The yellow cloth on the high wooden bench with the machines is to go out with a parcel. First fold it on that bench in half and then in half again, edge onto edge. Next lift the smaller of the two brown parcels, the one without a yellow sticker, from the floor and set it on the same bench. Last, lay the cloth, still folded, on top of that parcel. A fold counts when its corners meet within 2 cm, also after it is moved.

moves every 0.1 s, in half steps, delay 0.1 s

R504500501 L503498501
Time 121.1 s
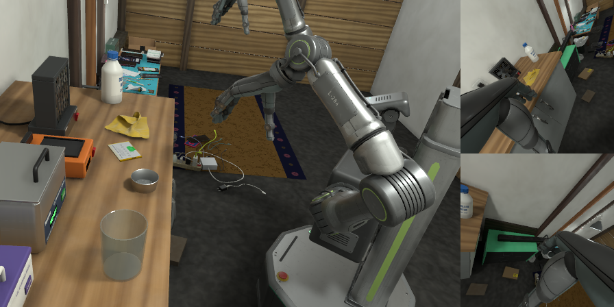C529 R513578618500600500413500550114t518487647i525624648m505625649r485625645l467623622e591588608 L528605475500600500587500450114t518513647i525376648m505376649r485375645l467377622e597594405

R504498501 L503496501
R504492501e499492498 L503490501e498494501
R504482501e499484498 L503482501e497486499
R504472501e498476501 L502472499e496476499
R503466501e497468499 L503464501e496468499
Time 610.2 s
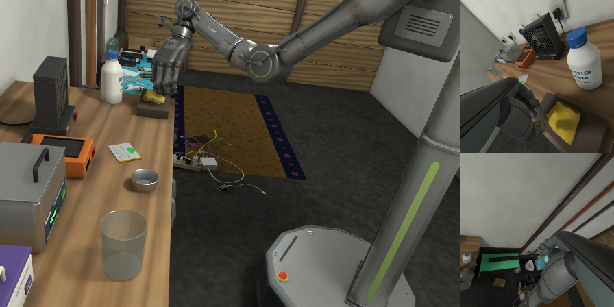C529 R513408618500600500413500550114t518487647i525624648m505625649r485625645l467623622e591419608 L467620549507600502537496593016t518461648i525428649m505427649r485427645l467424630e542576521

L500512504504480496500
hold
L502500500502496500500
hold
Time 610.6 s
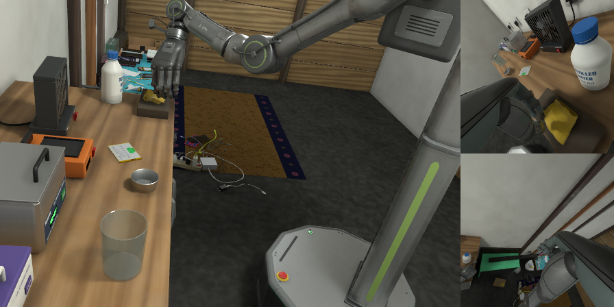C529 R513408618500600500413500550114t518487647i525624648m505625649r485625645l467623622e591419608 L467623550510599506524492597016t518461648i525428649m505427649r485427645l467424630e538572522

hold
L504500500
L504508500
L504516500500500498500
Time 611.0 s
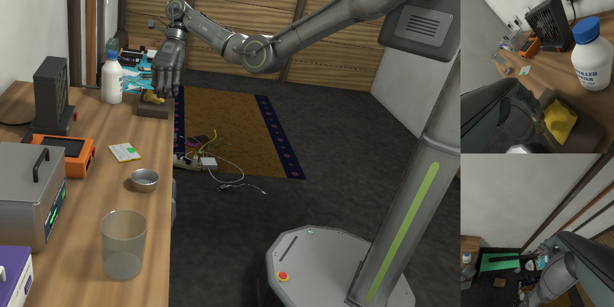C529 R513408618500600500413500550114t518487647i525624648m505625649r485625645l467623622e591419608 L467623550510599507524491597016t518461648i525428649m505427649r485427645l467424630e537572522

L504520500
L504518500
hold
L504504500
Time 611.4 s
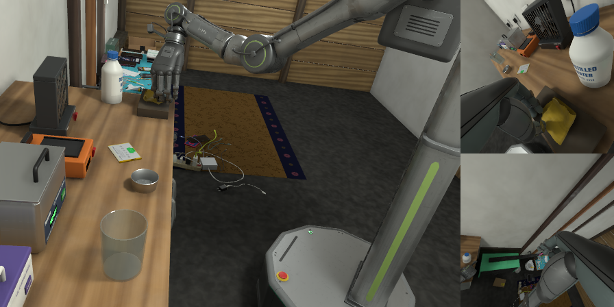C529 R513408618500600500413500550114t518487647i525624648m505625649r485625645l467623622e591419608 L467627550511599507523491597016t518461648i525428649m505427649r485427645l467424630e537572522

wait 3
L502498500
L502500500
L502502500
L504504500
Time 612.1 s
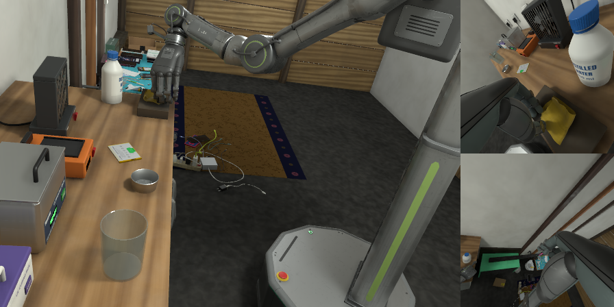C529 R513408618500600500413500550114t518487647i525624648m505625649r485625645l467623622e591419608 L467627550511599507523491597016t518461648i525428649m505427649r485427645l467424630e538572522

hold
Li501499500
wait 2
L504504500504502498500
L502504498510502494500
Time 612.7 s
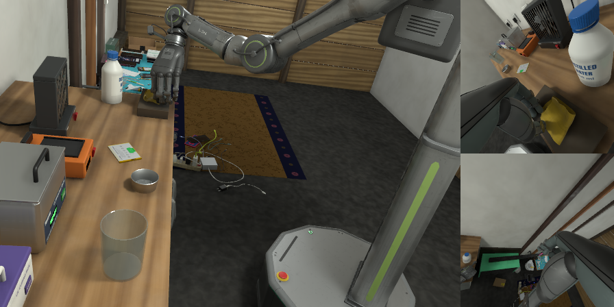C529 R513408618500600500413500550114t518487647i525624648m505625649r485625645l467623622e591419608 L467628550511599506523491597016t518461648i525428649m505427649r485427645l467424630e538572522

L502506498510502492500i500498501
L502504498
L504504500
L504506500502500498500
